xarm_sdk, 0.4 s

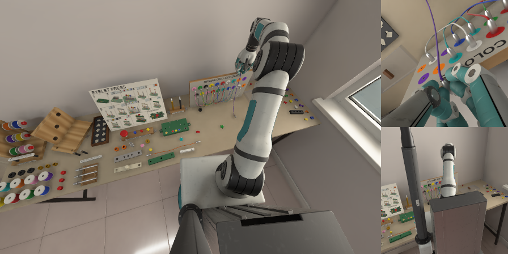R 700 -210 281, 3 1 -100, 98 18 3, 23, tips 0 28 100, 15 -5 147, 10 11 146, -11 12 146, -15 -5 147. Base. Camera 10 180 837, 48 -4 -88, -8 -100 0
arm.set_servo_cartesian([700.2, -210.3, 280.8, 178.2, -0.1, 100.7])
arm.set_gripper_position(126)
arm.move_thumb(0.0, 28.0, 100.3)
arm.move_index(15.2, -5.3, 146.6)
arm.move_middle(10.2, 11.5, 146.4)
arm.move_ring(-10.7, 11.6, 146.4)
arm.move_little(-15.3, -5.1, 146.5)
base.move(0.0, 0.0, 0.0)

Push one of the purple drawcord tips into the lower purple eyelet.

arm.set_servo_cartesian([699.8, -210.3, 277.3, 178.0, -0.2, 100.6])
arm.set_gripper_position(43)
arm.move_thumb(0.0, 27.9, 100.8)
arm.move_middle(-1.9, 10.1, 141.7)
arm.move_ring(1.1, 10.9, 142.2)
arm.move_little(-15.2, -4.6, 146.5)
base.move(-0.1, 0.0, 0.0)
